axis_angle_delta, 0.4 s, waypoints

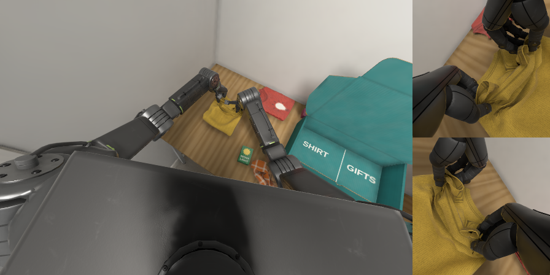R 565 -75 867, -12 0 -99, 99 -2 -12, 3, tips 14 33 104, 18 50 105, 4 47 104, -11 45 103, -23 45 92. L 611 27 867, -11 8 -99, -76 63 14, 2, tips 14 -33 103, 17 -48 105, 3 -48 104, -11 -43 102, -23 -44 92. Base. Camera 113 10 1478, 40 7 -91, 18 -98 0

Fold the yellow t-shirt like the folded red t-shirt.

right position: 1.0 -0.4 -0.6; rotation: -0.06 0.98 -0.21 1.1; gripper: 0.0; thumb: 0.1 1.7 -0.7; index: -0.1 -1.1 -0.4; middle: 0.0 -0.4 -0.2; ring: 0.0 -0.2 -0.1
left position: 0.9 -0.4 -0.5; rotation: 0.87 0.31 0.39 0.8; gripper: 0.0; thumb: 0.1 -1.7 -0.7; index: 0.0 1.0 -0.3; middle: 0.0 0.4 -0.2; ring: 0.0 0.1 0.0; little: 0.0 0.0 0.0
base: 0.0 0.0 0.0
